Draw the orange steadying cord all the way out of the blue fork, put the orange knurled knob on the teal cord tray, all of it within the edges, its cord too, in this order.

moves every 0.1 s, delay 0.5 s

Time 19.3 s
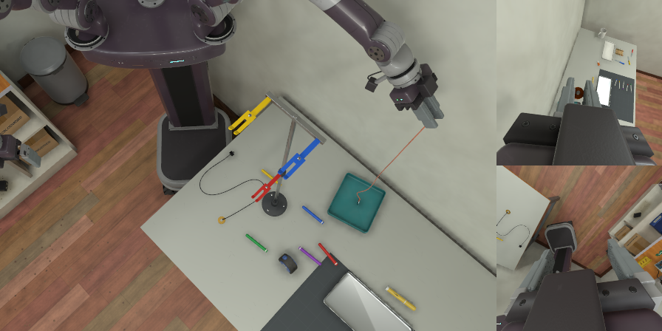C570 R349761345501600501400501495094e366669403 L606718355563562453440500420018e515671423

L498498501
hold
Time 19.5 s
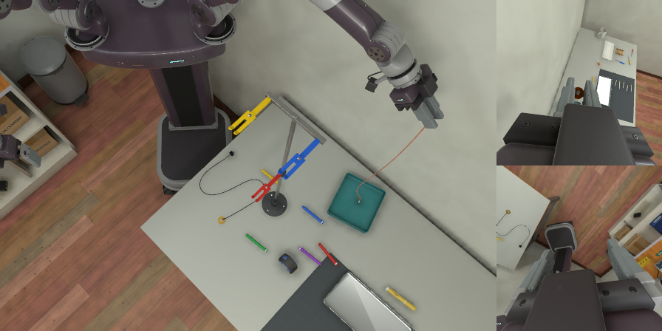C570 R349761345501600501400501495094e366669403 L606718355563562453440500420018e515671423

hold
hold
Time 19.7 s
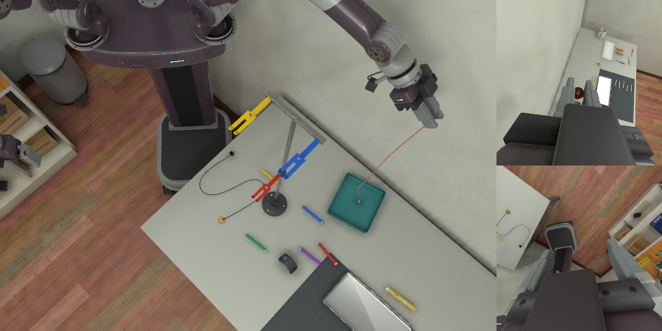C570 R349761345501600501400501495094e366669403 L606718355563562453440500420018e515671423

hold
hold
